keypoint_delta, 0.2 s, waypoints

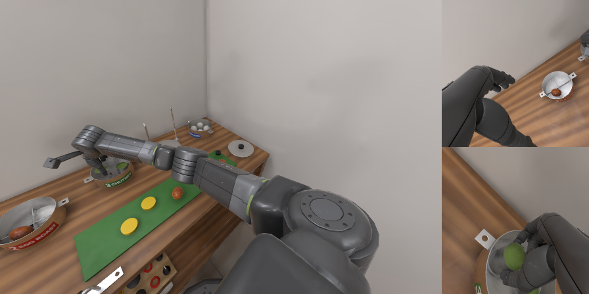R -466 483 396, 0 100 1, -82 0 57, 25, tips 15 19 124, 15 73 125, 7 44 67, -10 41 59, -21 41 54. L -482 111 33, 0 100 1, 72 0 -70, 96, tips 15 12 123, 21 -106 124, 4 -106 125, -13 -107 122, -28 -104 102. Base. Head -46 38. Camera 543, 3 65 76, 100 -5 0

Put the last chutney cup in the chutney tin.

R501513500487501509511501492t502507499i501493499m500501499r500501499l500500500 L500500500 B500500500 E501500
